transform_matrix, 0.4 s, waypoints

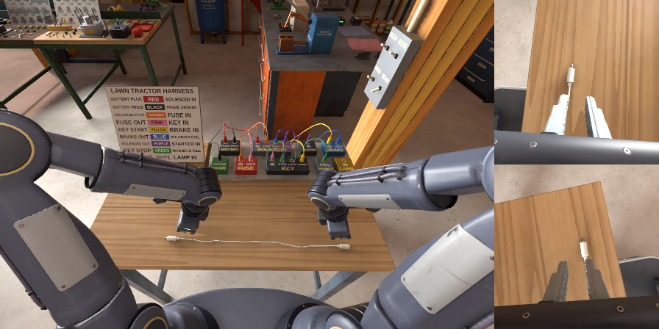R 321 -275 92, -2 -43 -90, -99 11 -3, 22. L 342 191 92, 3 43 -90, 100 -1 3, 22. Base. Head 0 49. Camera 51 0 692, 66 0 -75, 0 -100 0
right matrix: -0.111 -0.994 -0.017 0.321 -0.896 0.107 -0.430 -0.275 0.429 -0.032 -0.903 0.092; gripper: 0.022
left matrix: -0.002 0.999 0.034 0.342 0.904 -0.012 0.427 0.191 0.427 0.032 -0.904 0.092; gripper: 0.022
base: 0.000 0.000 0.000
head: 0.001 0.851

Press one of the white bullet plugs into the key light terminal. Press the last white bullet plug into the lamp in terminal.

right matrix: -0.053 -0.998 -0.028 0.307 -0.883 0.060 -0.466 -0.269 0.466 -0.001 -0.885 0.085
left matrix: 0.045 0.999 0.027 0.332 0.882 -0.052 0.469 0.210 0.470 0.003 -0.883 0.085
head: -0.001 0.851
